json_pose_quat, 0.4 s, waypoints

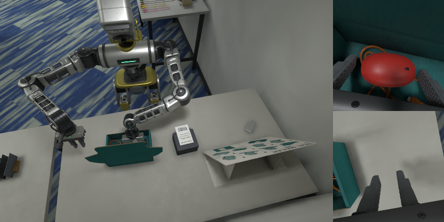R 472 -291 137, 17 0 -98, -1 -100 0, 28. L 522 -25 30, 55 0 -84, -1 -100 0, 104. Base. Camera 863 99 979, -53 7 -84, 14 99 0
{"right": {"position": [0.472, -0.291, 0.137], "rotation": [0.000, 0.996, -0.003, 0.087], "gripper": 0.028}, "left": {"position": [0.522, -0.025, 0.030], "rotation": [0.001, 0.959, -0.003, 0.285], "gripper": 0.104}, "base": [0.000, 0.000, 0.000]}

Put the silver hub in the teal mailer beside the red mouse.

{"left": {"position": [0.519, -0.018, 0.091], "rotation": [0.000, 0.963, 0.002, 0.269]}}
